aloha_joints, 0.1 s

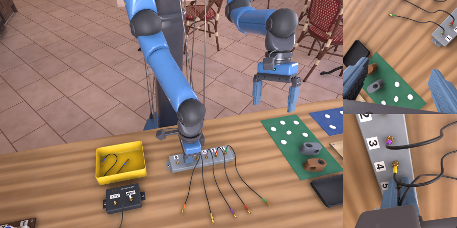R joints -7 22 52 0 -74 -75, 538 -156 37, 0 0 -100, 99 -14 0, 8. L joints -14 9 102 0 -86 125, 565 99 233, 41 -10 -90, -85 -39 -35, 94. Torso joints 845. Camera 924 -349 688, -66 23 -71, 34 94 -1
[-0.237, 0.161, 1.775, -0.003, -1.496, 2.187, 1.00, -0.127, 0.380, 0.903, 0.004, -1.286, -1.307, 0.08, 0.845]

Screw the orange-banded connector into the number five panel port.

[-0.237, 0.160, 1.776, -0.003, -1.496, 2.187, 1.00, -0.129, 0.370, 0.921, 0.000, -1.286, -1.264, 0.05, 0.845]
